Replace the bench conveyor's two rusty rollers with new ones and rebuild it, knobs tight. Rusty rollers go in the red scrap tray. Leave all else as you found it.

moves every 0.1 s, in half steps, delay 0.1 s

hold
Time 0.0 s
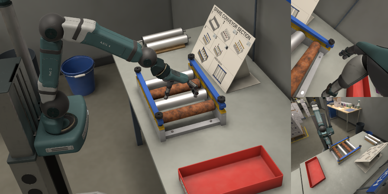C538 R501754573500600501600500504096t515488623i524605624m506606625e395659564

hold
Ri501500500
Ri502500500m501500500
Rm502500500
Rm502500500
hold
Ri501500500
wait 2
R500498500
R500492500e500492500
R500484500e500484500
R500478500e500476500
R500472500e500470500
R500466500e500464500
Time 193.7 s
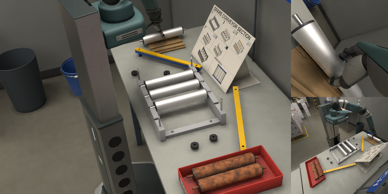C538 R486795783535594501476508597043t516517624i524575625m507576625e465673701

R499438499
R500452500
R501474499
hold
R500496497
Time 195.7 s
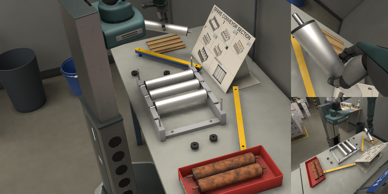C538 R492758729505596471518528594043t516517624i524575625m507576625e476617690

R518476396485532514500
R518482399487534512500
R516488403487534512500
R515494404487534512500
R516498409488534511500
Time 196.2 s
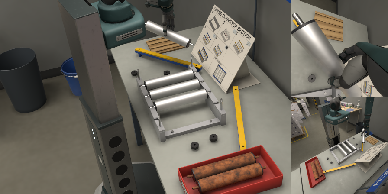C538 R495755702483591462542542581043t516518624i524576625m507576625e485609680

R516498411490534510500
R516498414490534510500
R513498417490534510500
R513498420493534510500
R514498424493534510500
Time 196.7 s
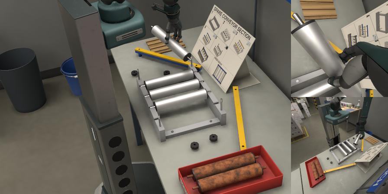C538 R498755680462585464561552560043t516518624i524576625m507576625e495607671

R513500425493536510500
R511500430493536510500
R511500432494534508500
R509502434494534508500
R508504435494534508500
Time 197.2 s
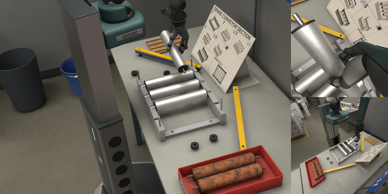C538 R500756661445579474572561533043t516518624i524576626m507576625e506608659

R509506439496534507500
R508508441496536507500
R508510441496536507500
R506510442497534508500
R506510445497534508500
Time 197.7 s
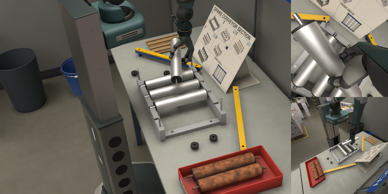C538 R502758645433574492574567505043t516518624i524576626m507576625e516612643

R506512448497536508500
R506514448497536508500
R506516448498534507500
R506516448498534507500
R505518449498536507500
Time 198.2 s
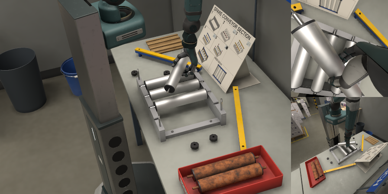C538 R504763630429569514566572479043t516518624i524576626m507576625e523617625

R505518449498536507500
R505518449498536507500
R506520448500534508500
R505520446500534508500
R505520446500536508500
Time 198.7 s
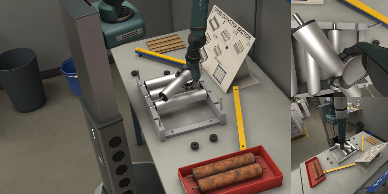C538 R505769615432564537549577458043t516518624i525576626m507576625e524625604

R505520446500536508500
R506520445500534508500
R505520444500534508500
R505522444500534508500
R506520448500530508500
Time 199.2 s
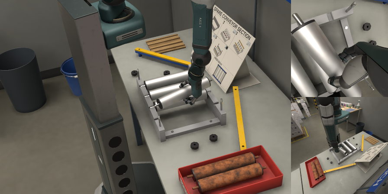C538 R507775600443558558526580446043t516518624i525576626m507576625e521633585

R504512469500518506500
hold
hold
hold
hold
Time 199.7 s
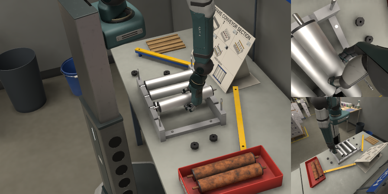C538 R507777596447557563519580444043t516518624i525576626m507576625e519635581

hold
R501518486500506503500
R502538476501512504500
R501544480500510503500
R500536492
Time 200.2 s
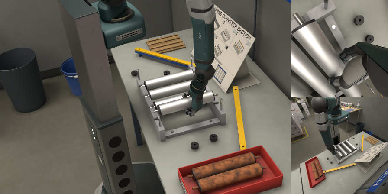C538 R508784592450555566514581443043t516518624i525576626m507576625e519643577

R501520501
hold
hold
hold
R500508500500498500500
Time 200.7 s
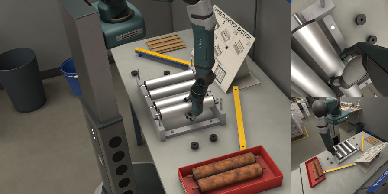C538 R508787593450556566514581443043t516518624i525576626m507576625e519645577

R501518501501498501500
R501520501
R500516500
R499514499
R500514500
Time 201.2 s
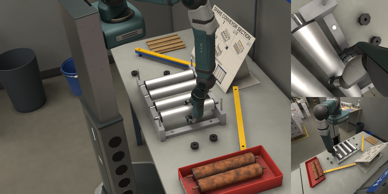C538 R508792593449555566514581444043t516518624i525576626m507576625e520651577

R500508500
hold
hold
R500498500
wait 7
R500500500t501523494i498487497m500488497
Rt500507499i499496499m500497499
Rt500499500i500501500m500501500
Rt500497500i500504500m500504500
Rt500494500i500505500m500505500
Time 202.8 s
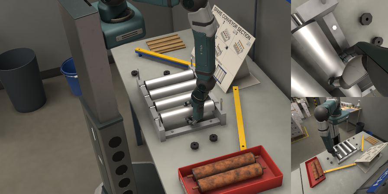C538 R508793593449555566514581443047t516516624i524577625m507578625e520652577

Rt500489500i500511500m500511500
Rt500492500i500507500m500507500
Rt500496500i500504500m500503500
R500498497
R500490492503500500500t500501500i500499500
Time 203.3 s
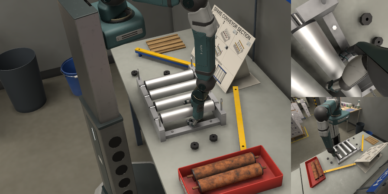C538 R508793593449555566514581443065t516507624i524586625m507587625e520652577

R502480485
R503464483503500500500
R505450487t500501500
R507442496501496499500t500508500i499496500m499496500
R515440502499492496500t500516499i499492500m499492499
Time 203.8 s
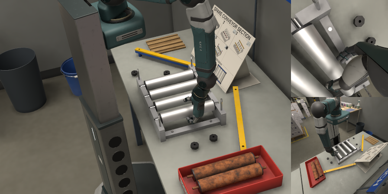C538 R509784589449554567514582445063t516508624i524586625m507586625e518642575

R534448507497486491500t501526496i499487499m499487498
R549458512496480487500t500503500i500496500m500495500
R555464515495478486500t499499501i501495500m500496501
R552466512495480486500t499493502i501500500m500500501
R539474507496484487500t500506499i500496499m500497499
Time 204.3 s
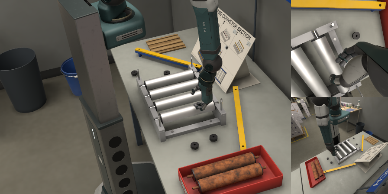C538 R520772592445562556532578446039t515521624i524575625m506576625e520629585

R528480504496488490500t500501500i500497500m500496500
R531480504496488490500t501509498i499495499m500495499
R539474507498486489500t500498501i500498501m500498501
R549466512495482486500t500506499i500498500m500498500
R556464513495482483500t500497501i500502501m500501501
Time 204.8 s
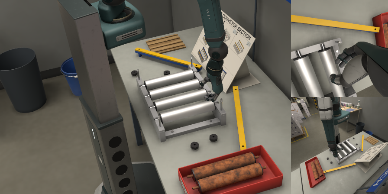C538 R530765594445570546548571449030t516526624i524571625m506571625e520622592

R548470510495484486500t500497500i500501500m501500500
R532480505496490490500
R515490502i500499500
hold
R500500500500500500500
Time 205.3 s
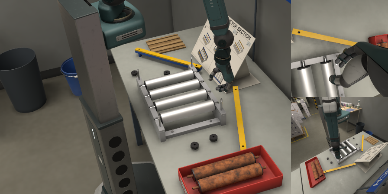C538 R540759596448576539559565452033t515523624i524571625m507571625e519618596

hold
B499500500
B492500500
R499498499 B479500500
B465500500
B453500500
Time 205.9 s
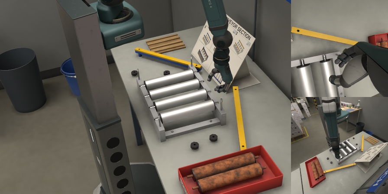C538 R535760593448576538559565452033t515523624i524571625m507571625e511617592

B445500500
B441500500
B441500500
B444500499
B450500499
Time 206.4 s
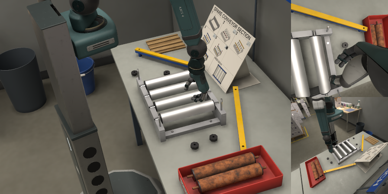C538 R506759580448576539559565452033t515523624i524571625m507571625e483617578

B459500500
B472500500
B487500500
hold
hold
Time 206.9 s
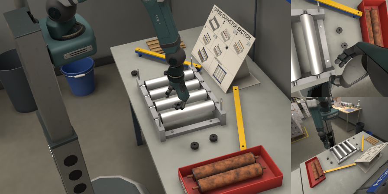C538 R492759572448576539559565452033t515523624i524571625m507571625e472617573

hold
hold
hold
hold
R517504501500498497500
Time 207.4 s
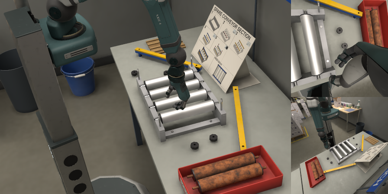C538 R492759573448576539559565452033t515523624i524571625m507571625e472617573

R534510498497494494500
R558516498496490490500
R578522499495488486500
R592526499495486483500
R598528496494484481500
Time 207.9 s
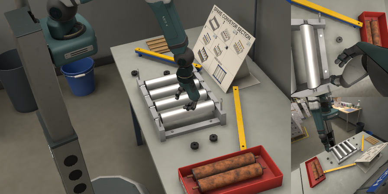C538 R507764572452581533568558455033t515523624i524571625m507571625e476625575

R598528499494484481500
R591526500494486481500
R575522501495488483500
R558518503495490486500
R542516504496492487500
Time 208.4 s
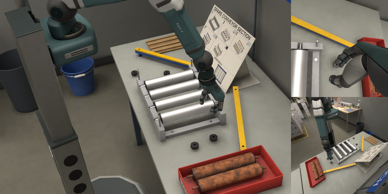C538 R531771572461589522582545463033t515523624i524571625m507571625e481637578

R537514504498492489500
R546514509496490487500
R558514512495488483500
R552510512495490483500
R538506511496490487500
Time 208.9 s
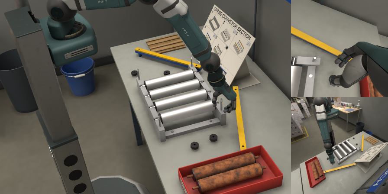C538 R545775574471594515590532470033t515523624i524571625m507571625e482645581

R529508511495490488500
R529512514495490486500
R536526521494488481500
R543540528492484477500
R541550530491482476500
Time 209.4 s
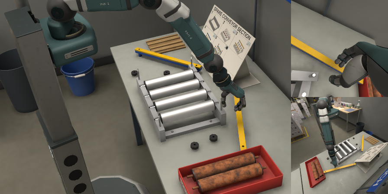C538 R555780578483598508596518478033t515523624i524571625m507571625e484653585

R536552530491484476500
R527542524492488480500
R519530518495492486500
R510516510
hold
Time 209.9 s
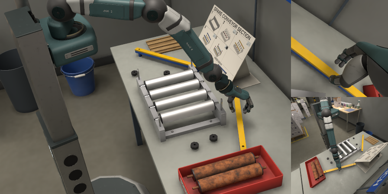C538 R563790584499600500599501489033t515523624i524571625m507571625e483666588

hold
hold
R499514501
R499530501
R499534501
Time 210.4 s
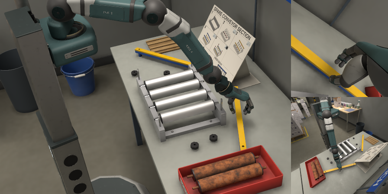C538 R563794584500600501599500489033t515523624i524571625m507571625e483670588

R499532501
R499520501
hold
hold
Rt500505500i500494500m499494500
Rt500511500i500489500m499489500
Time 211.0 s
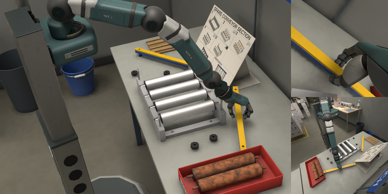C538 R563798584500600501599500489032t515523624i524570625m507570625e482675589

Ri500492500
Rt500503500i500494500m500495500
Rt500502499i500498499m500499499
Rt501508497i499495498m500497498
Rt501515495i499493497m500494496
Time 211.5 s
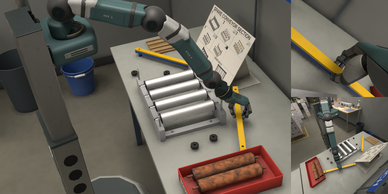C538 R563798584500600501599500489021t515528624i524563626m506564625e482675589

Rm500494497
R500498500t501515496i499492498m500493498
R500488500
R500478500m499493498
R500472500
R500472500
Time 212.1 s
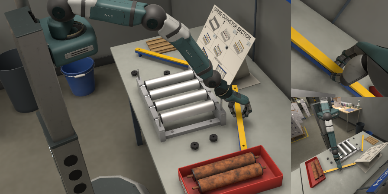C538 R563795584500600501599500489019t515529624i524563626m506564626e483670589

R500482500
hold
hold
hold
R500482500
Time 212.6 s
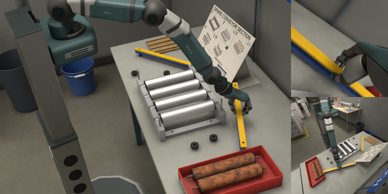C538 R563793584500600501599500489019t515529624i524563626m506563626e483668588

R500462503500498500500
R500438508
R497422517500496500500
R492420535500494500500
R488430552500492500500
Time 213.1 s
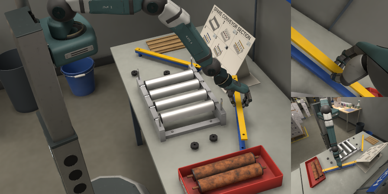C538 R563778587500600500600500491019t515529624i524563626m506563626e484651591

R488454555500490500500
R488478552500490500500
R490492545501492501500
R490496542501492501500
R482498555500490500500
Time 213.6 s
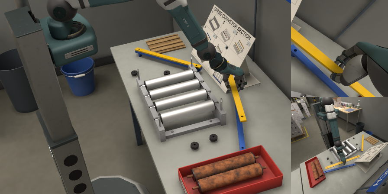C538 R559770600500600500600500499019t515529624i524563626m506563625e484643597

R469498572500488500500
R455500583500484500500
R443500589500482500500
R435500585501484499500
R429500580501484499500
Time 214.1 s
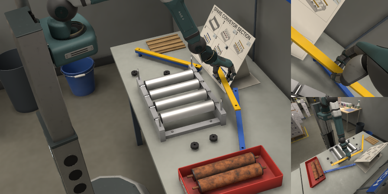C538 R548770620501600500599499513019t515529624i524563626m506563626e482638609

R435500568500486500500
R447502555501488501500
R465508538501492501500
R481514521500494500500
R490512510
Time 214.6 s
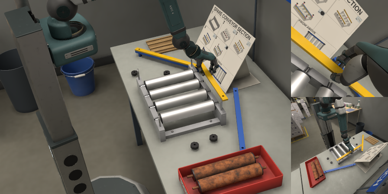C538 R534772634501600501597498524019t515529624i524563626m506563626e480636617

hold
hold
hold
R500502500501502501500
R499508499
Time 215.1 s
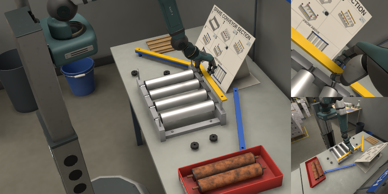C538 R533773635501600501597499524019t515529624i524563626m506563626e480637618

R499510499501502501500
R500508500
R500504500
Rt503514496i498491497m500492496
hold
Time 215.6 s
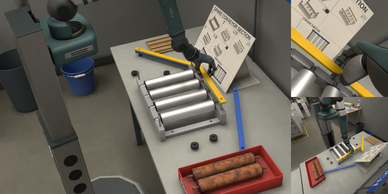C538 R533775635500600501597499523019t515529624i524563626m506563625e480639618

hold
R499500499
hold
R499500499
hold
hold
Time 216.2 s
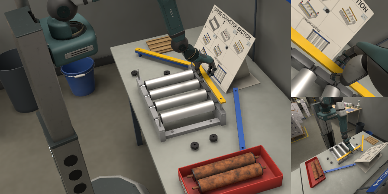C538 R533776635500600501597499523019t516529624i523563625m506563625e480639618

R500508500499498499500
R501520499
R501532499
R501540499499500501500
R499544499
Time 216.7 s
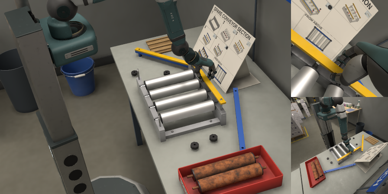C538 R533782635500600500597500524019t516529624i523563625m506563625e481646618

R499542499
R500532500
R500520500
R500508500
R499502499t501515496m500494498
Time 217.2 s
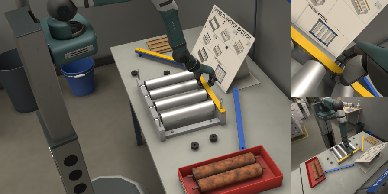C538 R533790635500600500597500525019t516529624i523563625m506563625e482653618

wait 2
R499500499500500500500t501511497i499494498m500495498
Rt500504499i500498499m500498499
Rt500499500i500501500m500501500
Rt500497500i500503500m500503500
Rt500495500i500505500m500505500
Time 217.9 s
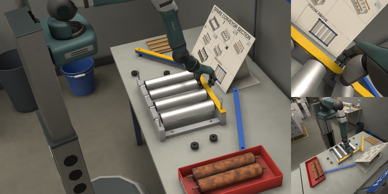C538 R533790635500600500597499525023t516527624i523565626m507565625e482653618

Rt500493500i500507500m500507500
Rt500496500m500505500
Ri500503500
R500498500
R500484500
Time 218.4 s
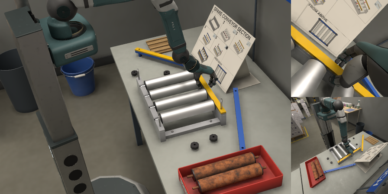C538 R533790635500600500597500524034t515522624i524571625m507571625e482653618

R500468503
R492460515500496500500
R483458532500492500500
R474456554500488500500
R465454571500484500500
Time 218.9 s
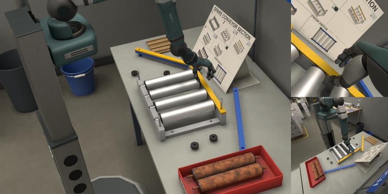C538 R530780642501600500595499530034t515522624i524571625m507571625e480643622

R459456582500482500500
R457458589501480501500
R457466592500480503500
R454474592499478501500
R456484588500480500500
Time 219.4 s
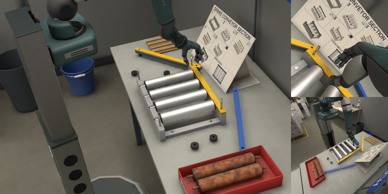C538 R518769664500600500588500547034t515522624i524571625m507571625e472633636

R460490578501484501500
R471496557501488501500
R479498542500490500500
R479502542500490500500
R477504549500490500500
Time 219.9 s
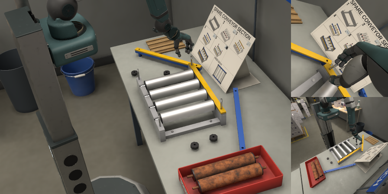C538 R510768679500600500582500558034t515522624i524571625m507571625e466632644

R468510565500486500500
R459518579500484500500
R454530586500482500500
R456542588500482500500
R457550586501484499500
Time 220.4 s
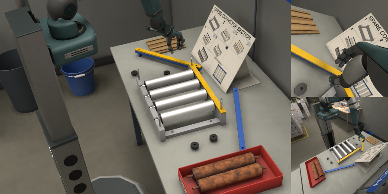C538 R500775700500600500572500570034t515522624i524571625m507571625e460640655

R457556581501484499500
R461556572500486500500
R467552564500488500500
R474540549501492499500
R482526530501494499500
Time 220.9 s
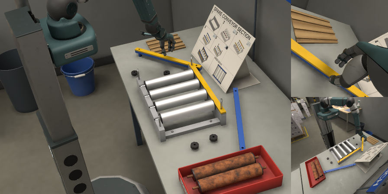C538 R491789718500600500563500578034t515522624i524571625m507571625e452657664

R491512517
hold
hold
hold
R500514500
R499528499
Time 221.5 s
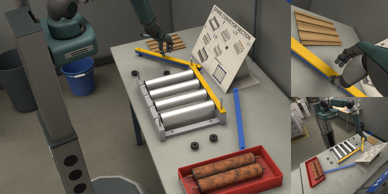C538 R490791720500600500561500579034t515522624i524571625m507571625e451660664

R499534499
R500530500
R499520499
hold
R500500500
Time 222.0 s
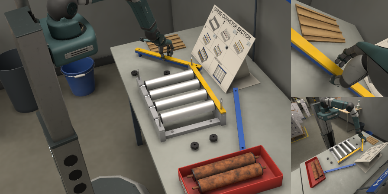C538 R489798720500600500561500579034t515522624i524571625m507571625e451667664

Rt500505500i500494500m500494500
Rt500512500i500488500m500488500
Rt500509500i500491500m500492500
Rt500504499i500498499m499499499
Rt501509497i499498498m499497497
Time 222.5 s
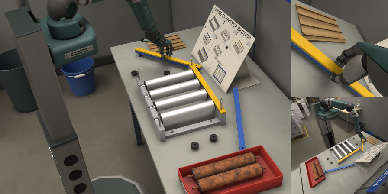C538 R490798720500600500561500579021t515528625i524564626m507564626e451666664

Rt501515496i499495498m499494497
R500498500t501514496i499494498
R500488500i499493498m500493498
R500478500t501513496i499492498m500492497
R500474500
